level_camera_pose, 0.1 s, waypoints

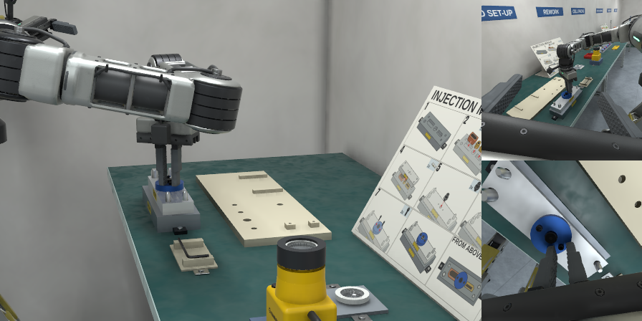R -138 394 1461, 0 100 0, 96 0 -29, 15. L -411 152 1714, 75 7 -65, -63 35 -69, 110. Base. Camera 471, 0 24 97, 100 0 0
R465598615500600500596500471015 L397538678575507435437535431110 B500500500

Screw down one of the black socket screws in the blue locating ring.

R466598615500600500590500544015
